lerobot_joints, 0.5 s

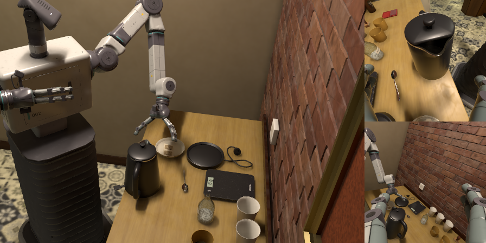R joints 51 36 -12 121 -73 64 -133, 391 -59 603, 15 99 -7, 90 -11 43, 126, tips 0 -75 146, 12 74 147, -12 74 147. L joints 37 127 -88 144 5 17 125, 311 342 187, 47 -56 -68, -84 -51 -16, 126, tips 0 93 133, 12 -92 135, -12 -92 135. Torso joints 298. Camera 1429 -423 1286, -62 51 -60, 60 80 5
{"right_j1.pos": 51.2, "right_j2.pos": 36.3, "right_j3.pos": -11.6, "right_j4.pos": 121.3, "right_j5.pos": -72.7, "right_j6.pos": 64.1, "right_j7.pos": -132.8, "right_grip.pos": 100, "right_thumb_x.pos": 0.0, "right_thumb_y.pos": -74.9, "right_thumb_z.pos": 145.6, "right_index_x.pos": 11.5, "right_index_y.pos": 73.6, "right_index_z.pos": 146.7, "right_middle_x.pos": -11.5, "right_middle_y.pos": 73.6, "right_middle_z.pos": 146.7, "left_j1.pos": 36.7, "left_j2.pos": 126.8, "left_j3.pos": -87.8, "left_j4.pos": 144.0, "left_j5.pos": 4.5, "left_j6.pos": 16.7, "left_j7.pos": 124.7, "left_grip.pos": 100, "left_thumb_x.pos": 0.0, "left_thumb_y.pos": 93.1, "left_thumb_z.pos": 133.1, "left_index_x.pos": 11.5, "left_index_y.pos": -91.6, "left_index_z.pos": 134.8, "left_middle_x.pos": -11.5, "left_middle_y.pos": -91.8, "left_middle_z.pos": 134.5, "t1.pos": 297.9}

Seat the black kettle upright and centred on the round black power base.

{"right_j1.pos": 51.2, "right_j2.pos": 36.2, "right_j3.pos": -11.7, "right_j4.pos": 121.2, "right_j5.pos": -72.7, "right_j6.pos": 64.1, "right_j7.pos": -132.8, "right_grip.pos": 100, "right_thumb_x.pos": 0.0, "right_thumb_y.pos": -74.9, "right_thumb_z.pos": 145.6, "right_index_x.pos": 11.5, "right_index_y.pos": 73.6, "right_index_z.pos": 146.8, "right_middle_x.pos": -11.5, "right_middle_y.pos": 73.6, "right_middle_z.pos": 146.8, "left_j1.pos": 47.8, "left_j2.pos": 123.8, "left_j3.pos": -97.8, "left_j4.pos": 143.9, "left_j5.pos": -14.5, "left_j6.pos": 14.3, "left_j7.pos": 152.8, "left_grip.pos": 100, "left_thumb_x.pos": 0.0, "left_thumb_y.pos": 93.2, "left_thumb_z.pos": 133.1, "left_index_x.pos": 11.5, "left_index_y.pos": -91.6, "left_index_z.pos": 134.3, "left_middle_x.pos": -11.5, "left_middle_y.pos": -92.3, "left_middle_z.pos": 134.1, "t1.pos": 297.9}
